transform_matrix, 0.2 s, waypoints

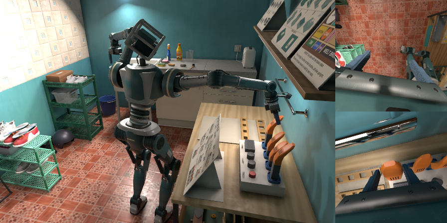R 152 -816 247, 9 -35 -93, -96 -26 0, 62. L 314 474 412, 0 0 -100, 0 -100 0, 110. Base. Camera -1168 -870 870, 78 46 -43, 49 -87 -3
right matrix: 0.247 -0.965 0.090 0.152 -0.901 -0.263 -0.346 -0.816 0.358 0.005 -0.934 0.247; gripper: 0.062
left matrix: 1.000 -0.002 0.000 0.314 -0.002 -1.000 0.002 0.474 0.000 -0.002 -1.000 0.412; gripper: 0.110
base: 0.000 0.000 0.000

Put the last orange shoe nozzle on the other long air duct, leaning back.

right matrix: 0.237 -0.967 0.091 0.143 -0.907 -0.254 -0.336 -0.785 0.348 -0.003 -0.937 0.318
left matrix: 1.000 -0.002 0.000 0.314 -0.002 -1.000 0.002 0.475 0.000 -0.002 -1.000 0.411
